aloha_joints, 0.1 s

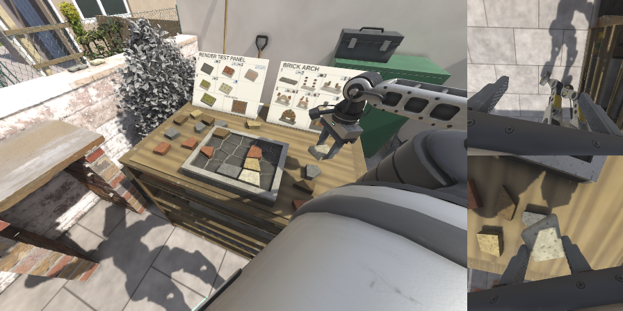R joints 95 118 -101 116 -95 85 119, 216 -522 128, 0 0 -100, 86 -51 0, 51. L joints 149 79 -119 107 -71 115 -131, 330 400 359, 0 1 -100, 33 -94 -1, 110. Torso joints 447. Base. Head -37 47. Camera 103 -48 499, 54 -41 -73, -60 -80 0
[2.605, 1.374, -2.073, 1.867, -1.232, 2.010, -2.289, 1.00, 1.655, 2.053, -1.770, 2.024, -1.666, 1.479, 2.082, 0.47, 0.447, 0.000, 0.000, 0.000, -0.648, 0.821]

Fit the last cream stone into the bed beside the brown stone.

[2.605, 1.376, -2.074, 1.868, -1.233, 2.010, -2.289, 1.00, 1.631, 1.913, -1.757, 2.016, -1.651, 1.465, 1.879, 0.37, 0.447, 0.000, 0.000, 0.000, -0.647, 0.821]
